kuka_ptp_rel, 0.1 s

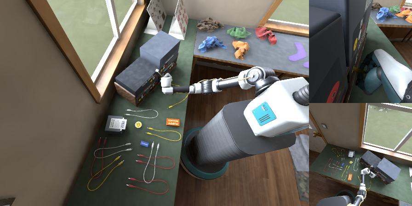R joints 19 27 65 -19 -94 142, 398 -590 48, 28 -38 -88, -80 -60 0, 0, tips 16 36 105, 18 57 108, 7 45 63, -10 43 56, -22 42 51. Torso joints 366. Base. Camera 659 163 1054, -12 -46 -88, -98 20 3

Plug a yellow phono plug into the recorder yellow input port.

PTP_REL {A1 0.24, A2 -0.03, A3 -0.38, A4 -0.08, A5 0.18, A6 -0.03}
SET_middle({middle_x 0.0, middle_y -0.1, middle_z -1.1})
